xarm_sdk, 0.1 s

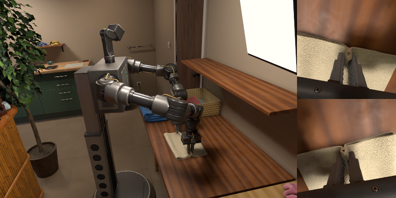R 524 -223 31, -4 -1 -100, -98 -19 4, 10. L 480 5 30, -4 0 -100, 98 19 -4, 11. Base. Camera 339 -1200 822, -5 92 -40, 100 3 -6
right.set_servo_cartesian([523.7, -223.1, 31.1, 177.5, 0.2, -79.2])
right.set_gripper_position(76)
left.set_servo_cartesian([479.9, 5.0, 30.4, -177.5, -0.4, 100.9])
left.set_gripper_position(84)
base.move(0.0, 0.0, 0.0)

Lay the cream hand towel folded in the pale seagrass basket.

right.set_servo_cartesian([524.4, -223.7, 48.9, 179.3, 0.1, -79.2])
right.set_gripper_position(38)
left.set_servo_cartesian([479.7, 4.9, 49.2, -179.3, -0.3, 100.9])
left.set_gripper_position(41)
base.move(0.1, 0.0, 0.0)
